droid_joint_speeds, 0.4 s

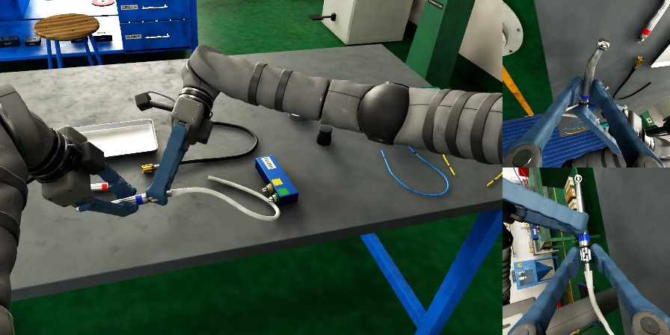R joints 65 18 -51 45 150 -112 23, 628 -52 99, -27 83 -49, 41 -36 -84, 16. L joints 75 17 -68 61 -112 93 -121, 655 -5 101, -3 -55 -84, 75 -57 34, 13. Camera 206 290 588, 44 -64 -63, -80 -60 4

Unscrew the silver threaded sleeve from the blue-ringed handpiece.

[-0.02, 0.28, -0.10, 1.04, -0.98, 0.55, 0.05, 1.00, 0.00, 0.00, 0.00, 0.00, 0.00, 0.00, 0.00, 1.00]
